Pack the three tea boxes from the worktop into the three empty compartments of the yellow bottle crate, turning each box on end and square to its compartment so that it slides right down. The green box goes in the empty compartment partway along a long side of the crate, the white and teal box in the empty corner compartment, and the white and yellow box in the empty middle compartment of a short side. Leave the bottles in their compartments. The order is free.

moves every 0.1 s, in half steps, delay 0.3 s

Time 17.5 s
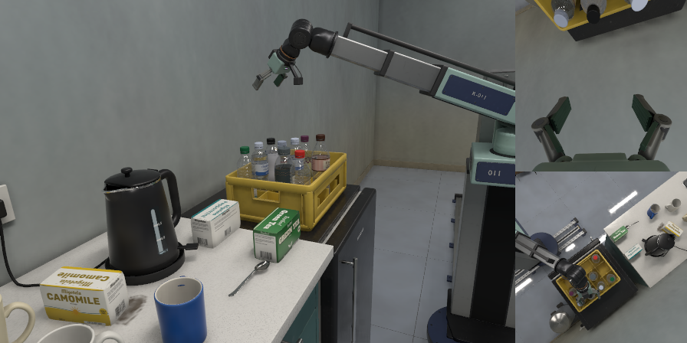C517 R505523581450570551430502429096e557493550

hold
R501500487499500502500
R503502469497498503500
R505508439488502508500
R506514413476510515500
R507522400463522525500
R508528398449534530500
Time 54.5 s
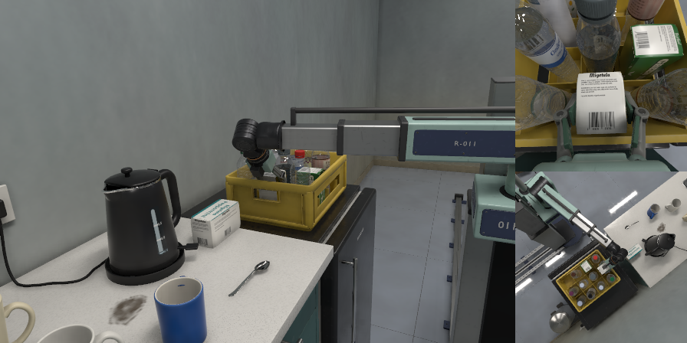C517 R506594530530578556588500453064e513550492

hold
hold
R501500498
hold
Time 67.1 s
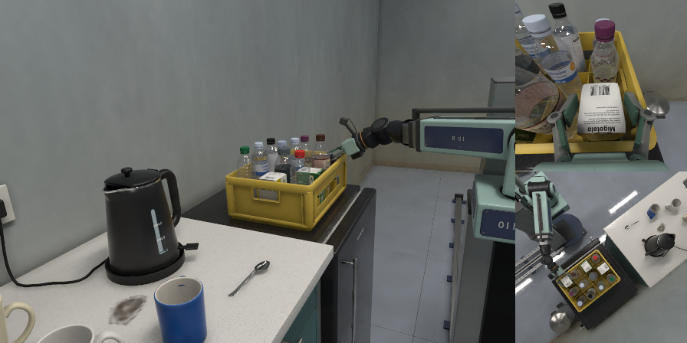C517 R558591582422547542547500588074e614562536

R509464495
R515436491
R520412489498500499500
R520398489494500489500
R520392489489500480500
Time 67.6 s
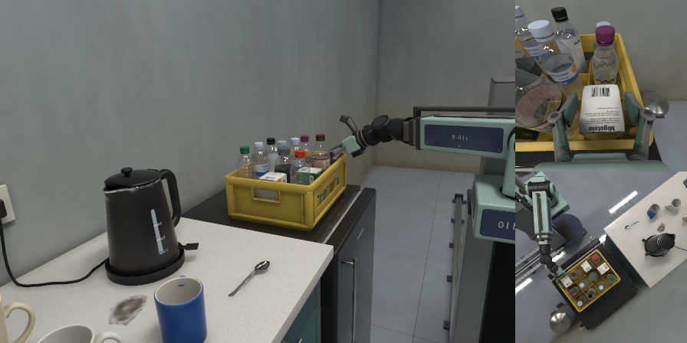C517 R559588581422547542547500588074e615560536

R519394491484500471500
R517400492483500468500
R516410494484500471500
R511420494487500475500
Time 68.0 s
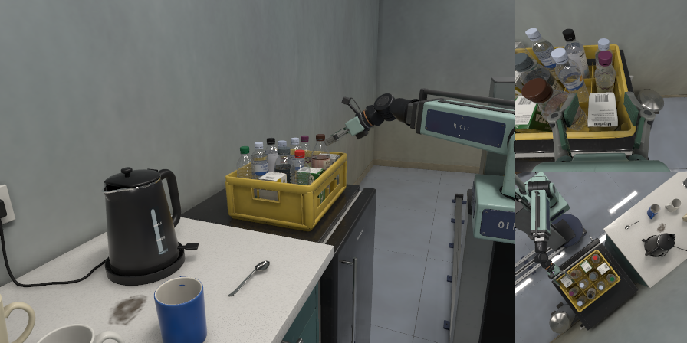C517 R562572579426554540547500588074e616546535

R509434495490500483500
R505448498494500489500
R504468500
hold
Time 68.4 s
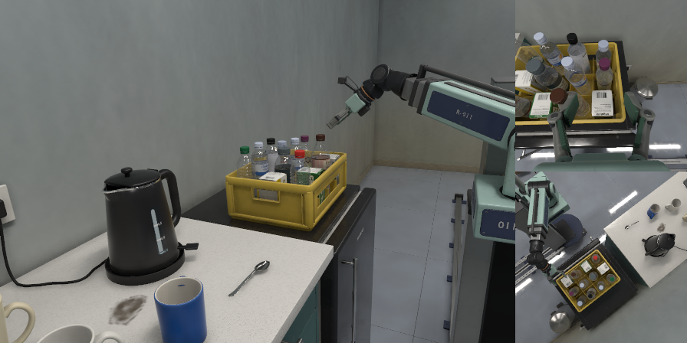C517 R565557578435568534547500588074e613527537

hold
R500498500
hold
hold
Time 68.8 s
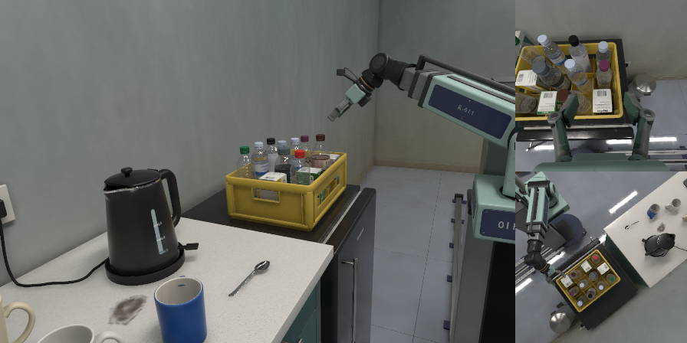C517 R565552578438571533547500588074e612520538

hold
hold
hold
hold
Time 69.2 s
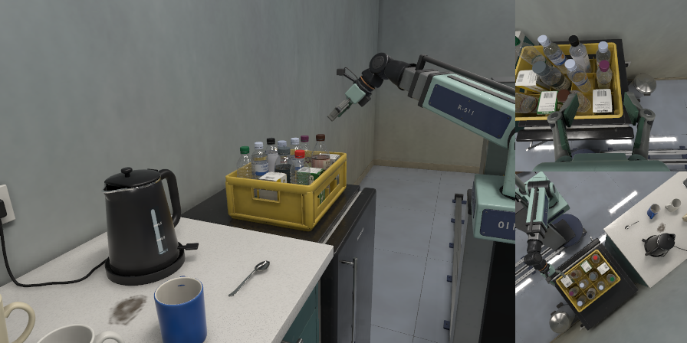C517 R565552578438571533547500588074e612519538

hold
hold
hold
hold
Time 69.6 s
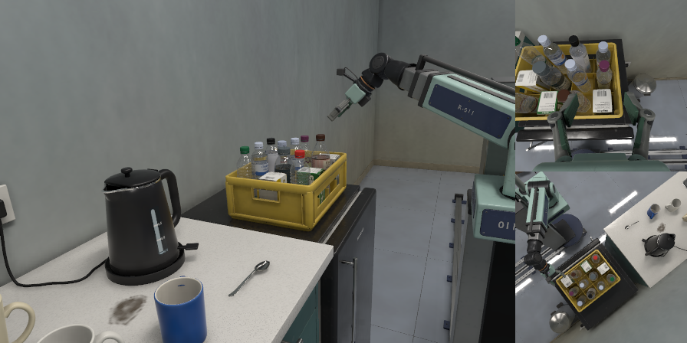C517 R565552578438571533547500588074e612519538

done
